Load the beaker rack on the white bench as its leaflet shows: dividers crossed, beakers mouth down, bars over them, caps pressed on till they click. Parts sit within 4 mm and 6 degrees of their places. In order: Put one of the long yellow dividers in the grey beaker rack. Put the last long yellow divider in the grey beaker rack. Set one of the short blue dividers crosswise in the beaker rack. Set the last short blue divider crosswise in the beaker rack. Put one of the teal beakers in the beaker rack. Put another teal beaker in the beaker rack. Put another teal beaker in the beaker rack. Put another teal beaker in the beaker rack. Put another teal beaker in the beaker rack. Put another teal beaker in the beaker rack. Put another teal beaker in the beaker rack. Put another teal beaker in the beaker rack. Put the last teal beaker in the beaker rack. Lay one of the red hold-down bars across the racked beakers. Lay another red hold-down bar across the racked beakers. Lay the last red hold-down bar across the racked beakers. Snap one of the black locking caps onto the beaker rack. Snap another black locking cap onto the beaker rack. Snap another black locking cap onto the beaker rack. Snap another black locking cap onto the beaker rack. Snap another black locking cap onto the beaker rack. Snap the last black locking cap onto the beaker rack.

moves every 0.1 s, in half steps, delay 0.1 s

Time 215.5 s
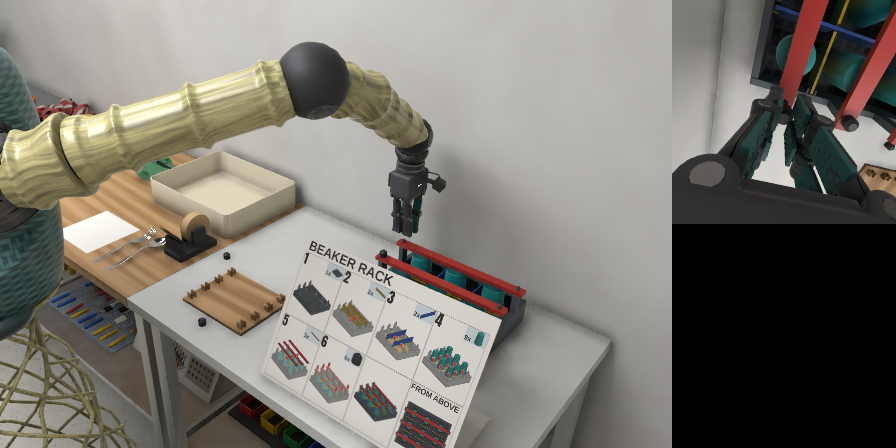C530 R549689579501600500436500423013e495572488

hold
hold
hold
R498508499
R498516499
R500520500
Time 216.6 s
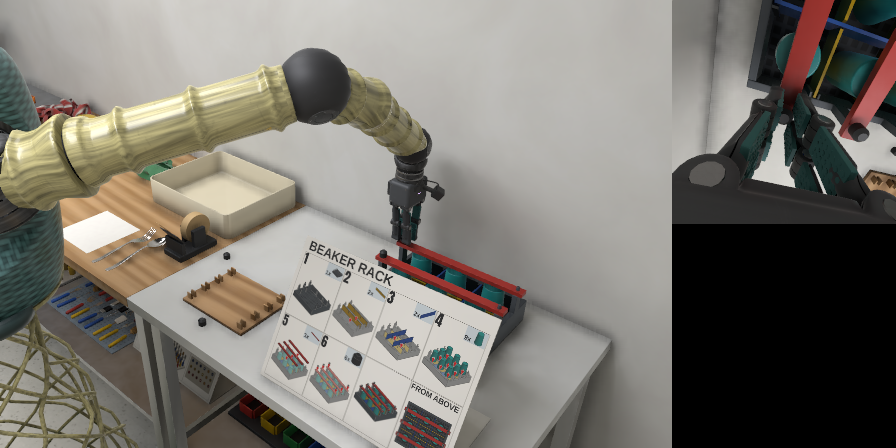C530 R549695579500600500436500423013e496575490

R499512502
hold
hold
R499502502
R499496502
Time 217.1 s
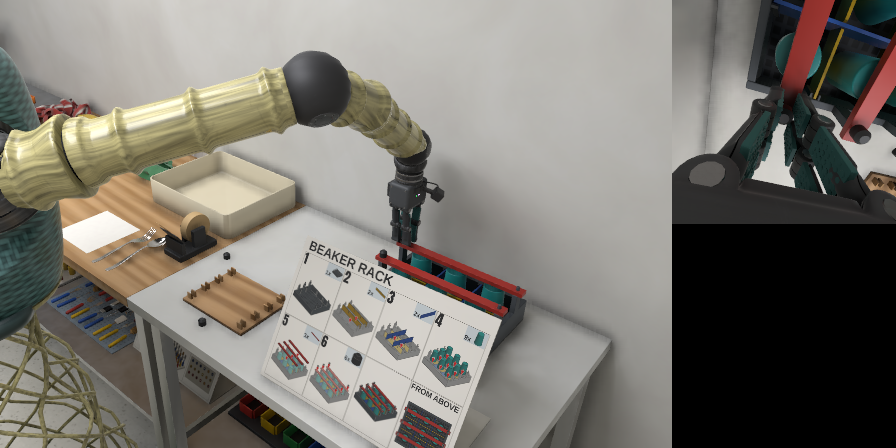C530 R549695579501600499436500423013e496576490

R499494502500500500500
hold
hold
R499494502500500500521
hold
hold
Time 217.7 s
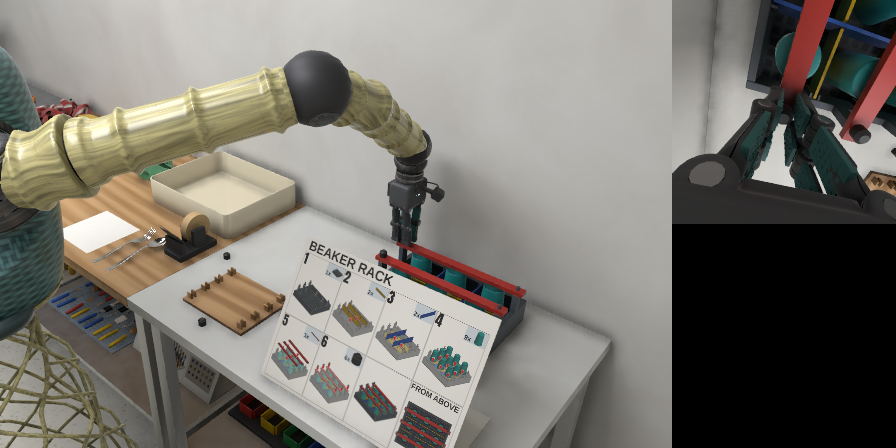C530 R549695579500600499436500423018e496575490

hold
R498500499
hold
hold
hold
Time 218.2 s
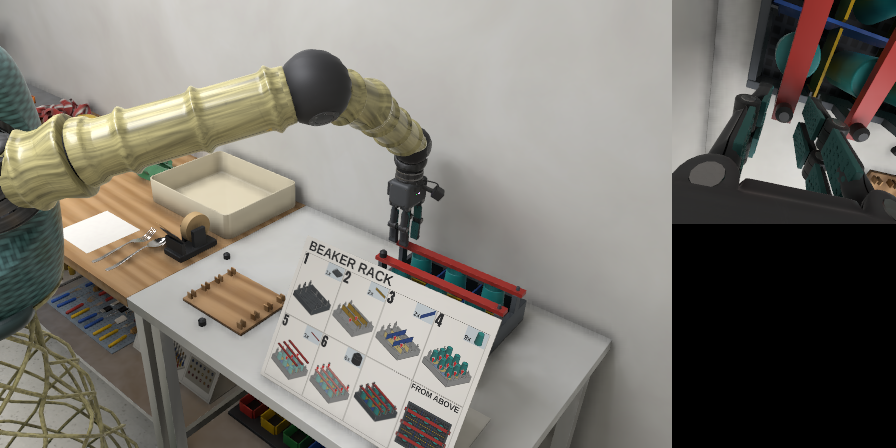C530 R549695579500600499436500423034e496575490

R499480502
R496462502
R478456505
R454464508
R427474514e488462492
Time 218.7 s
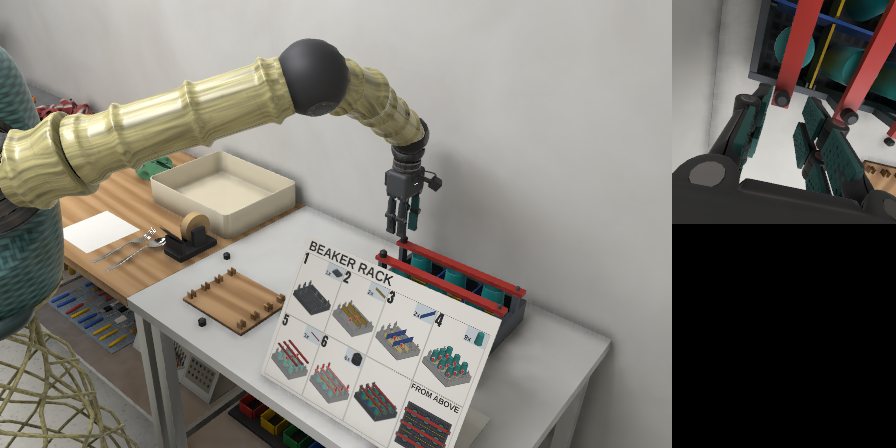C530 R544687580501600499436500423034e494568488

R406488520e487464497
R395498521
R394506522
R392512521
R394516519e485476524
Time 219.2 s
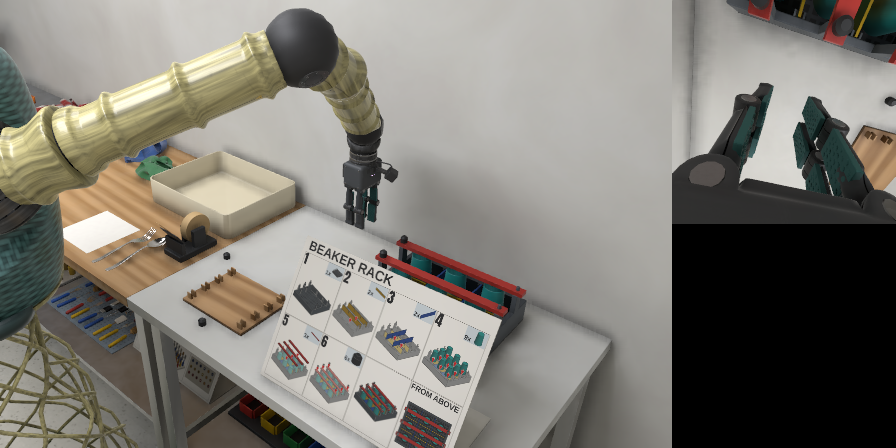C530 R516687585501600499436500423034e490558491

R395518521e485482529
R397520519e484482537
R395520521e482480543
R395522521e480484548
R397526519e477486554
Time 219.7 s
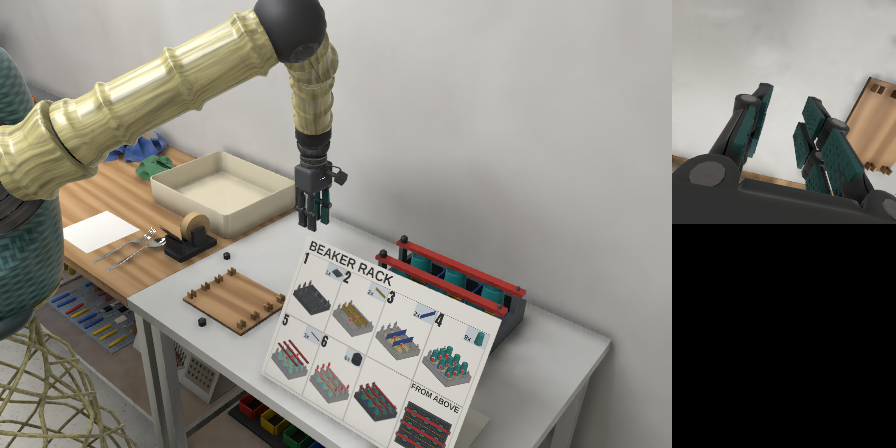C530 R488692591501600499436500423034e485552502

R397528519e476488559
R397530519e474492564
R399532519e470494569
R399534519e466498574
R399536519e462500575
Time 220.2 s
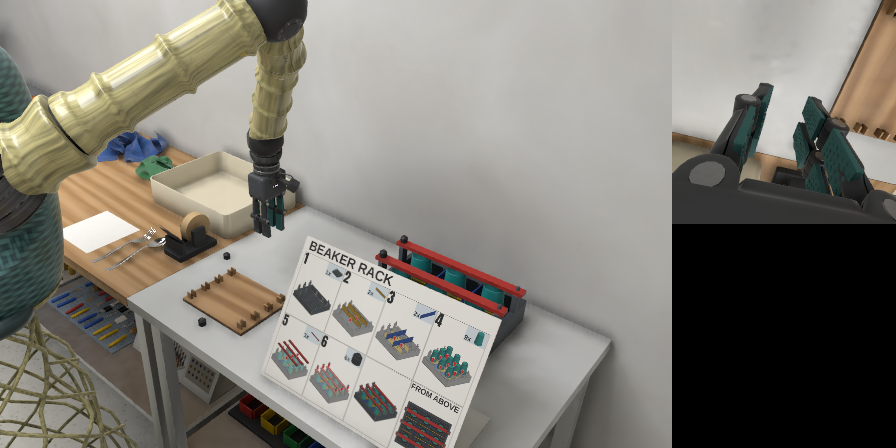C530 R460701596501600499436500423034e476550521

R403538517e459506578
R410540515e459508575
R427540514
R447536510
R469528505
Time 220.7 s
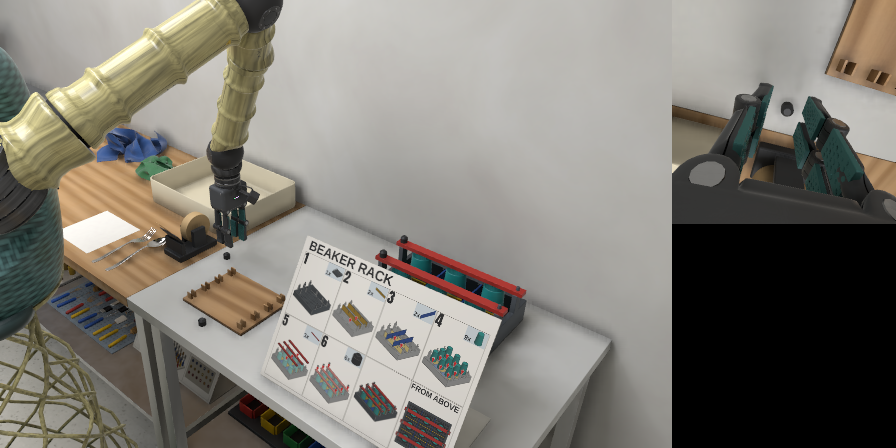C530 R438712600501600499436500423034e465552541

R486520501
R496510502
hold
hold
hold
hold
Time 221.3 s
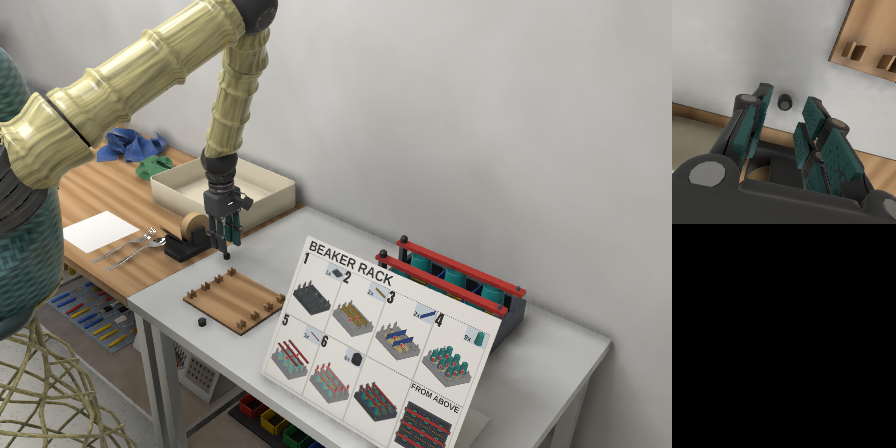C530 R436714600500600500436500423034e464553544

hold
R500500497
hold
R500500500
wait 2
R498516499
R498530499
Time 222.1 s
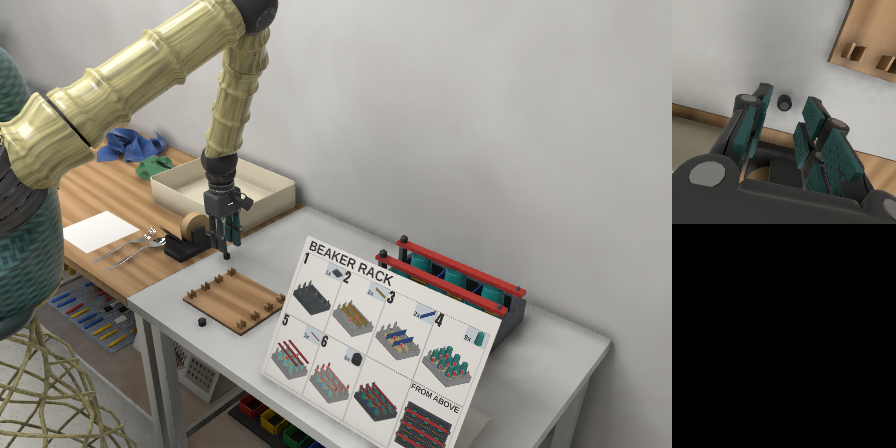C530 R436716600500600500436500423034e464554545

R500534500e503526515
R502526501
R500518500
R500510500
R500504500
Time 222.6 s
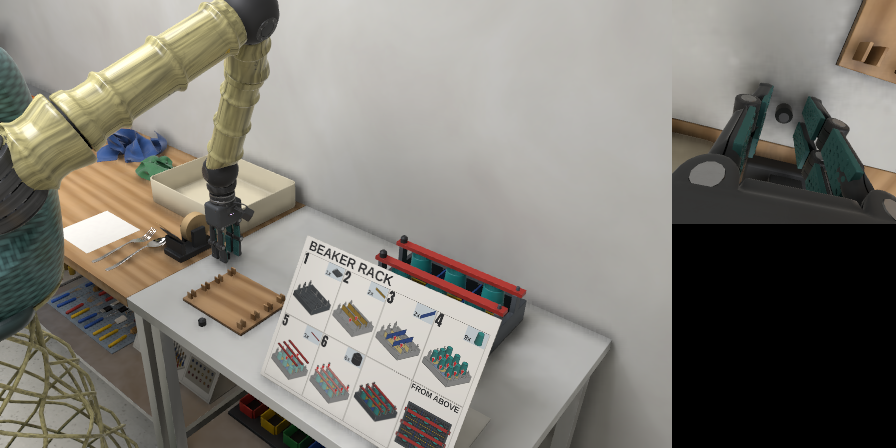C530 R436722600500600500436500423034e464559548

hold
R498500499500500500466
hold
hold
hold
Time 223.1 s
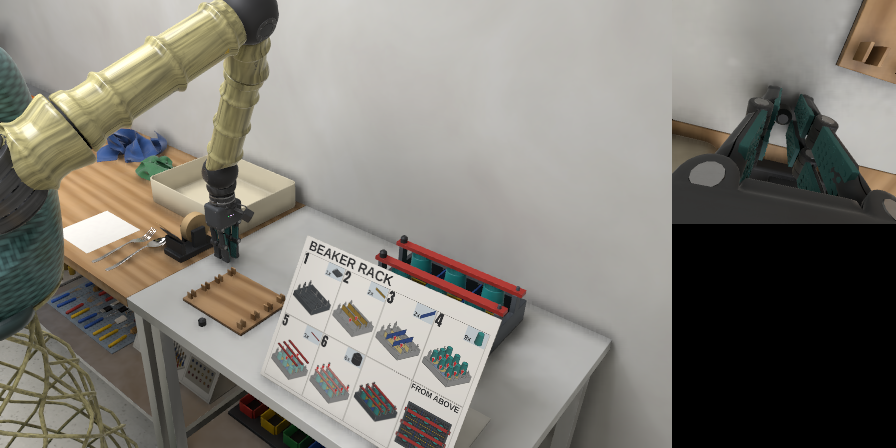C530 R436723600500600500436500423013e463559548

hold
hold
R500480500
R505462497
R524450484
R544448467
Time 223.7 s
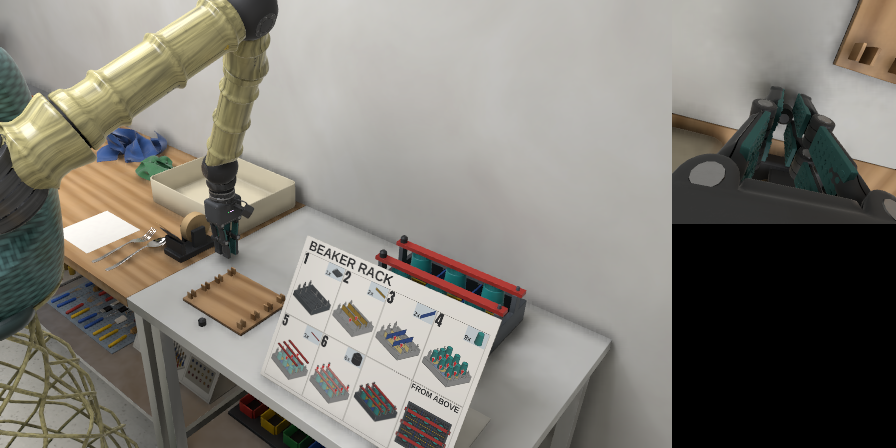C530 R437717599501600500436500423013e465554543

R563450454e544470411
R575456446e548476401
R581460443e545480399
R580462440e539482402
R582466441e535488404
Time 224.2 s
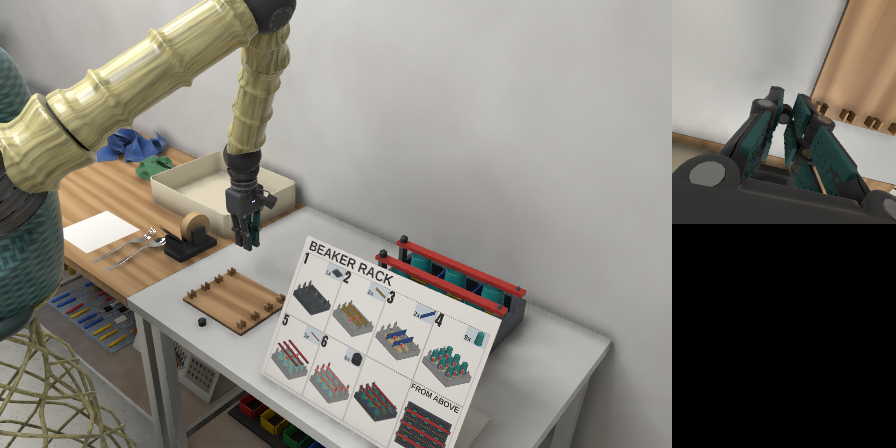C530 R457704585500600500436500423013e476547517

R583470440e530492404
R583472440e527494404
R583472440e524496405
R583474440e520500406
R585476441e516504408
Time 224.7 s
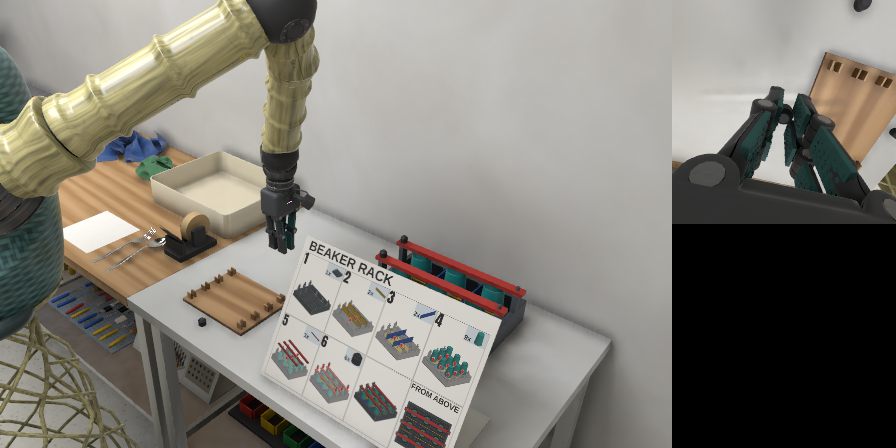C530 R480696569500600500436500423013e484546489

R583478440e513506414
R585478438e511508417
R586478440e507508419
R583480440e505512423
R583482440e504514427
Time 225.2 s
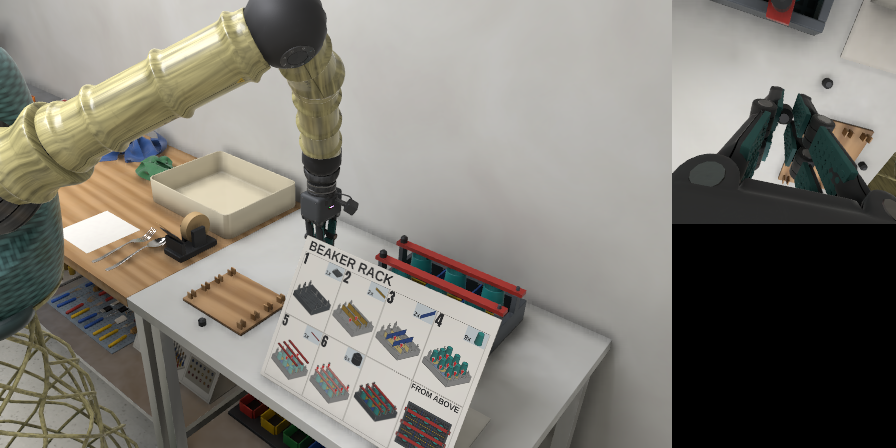C530 R503690552500600500436500423013e487548465

R586482440e503516432
R586482440e502518436
R585484438e500518442
R585486438e500520448
R586486440e501522453
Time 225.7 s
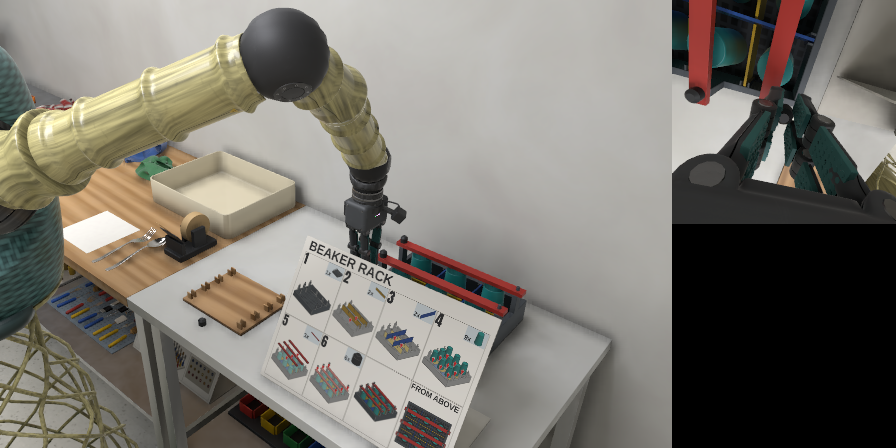C530 R527686535500600500436499423013e488554447

R586488440e501524459
R585490438e503526463
R585490438e503526469
R586492440e505526475
R586496440e506528481
